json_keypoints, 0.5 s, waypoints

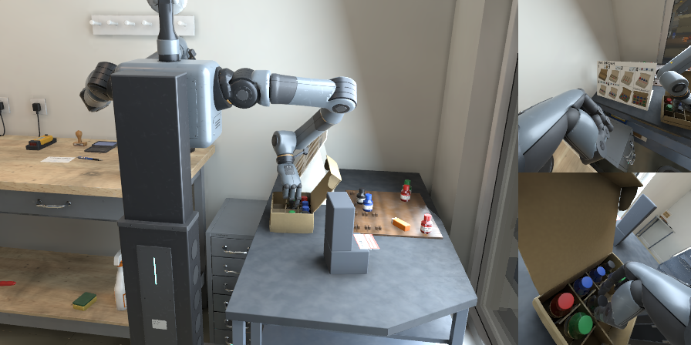R 244 -359 68, 9 6 -99, -92 -39 -11, 9, tips 17 29 124, 25 63 125, 6 45 63, -14 43 57. L 420 -18 396, -26 -19 -95, -78 62 9, 0, tips 24 -44 80, 23 -47 124, 6 -44 75, -13 -40 67. Base. Camera -1327 -502 723, 93 16 -33, 17 -99 0
{"right": {"points": [232.7, -366.7, 187.1, 257.1, -353.6, 69.4, 230.3, -364.9, 66.2], "thumb": [16.8, 28.6, 123.6], "index": [25.0, 63.4, 125.2], "middle": [5.6, 45.2, 63.2], "ring": [-13.5, 42.8, 56.7]}, "left": {"points": [451.1, 4.5, 509.7, 412.0, -11.8, 396.9, 427.6, -24.1, 395.1], "thumb": [23.8, -44.3, 80.3], "index": [23.5, -47.3, 123.8], "middle": [5.6, -43.7, 75.1], "ring": [-13.1, -40.1, 66.9]}, "base": [0.0, 0.0, 0.000]}

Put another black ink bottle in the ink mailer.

{"right": {"points": [234.7, -371.7, 226.9, 264.2, -356.8, 109.9, 228.8, -373.2, 105.5], "thumb": [16.7, 19.9, 123.6], "index": [26.1, 72.2, 125.3], "middle": [5.6, 44.2, 67.2], "ring": [-13.6, 41.8, 59.7]}, "left": {"points": [451.1, 4.5, 509.6, 412.0, -11.7, 396.9, 427.6, -24.1, 395.0], "thumb": [23.4, -44.1, 80.8], "index": [23.4, -47.6, 124.3], "middle": [5.6, -43.8, 75.4], "ring": [-13.1, -40.0, 66.8]}}
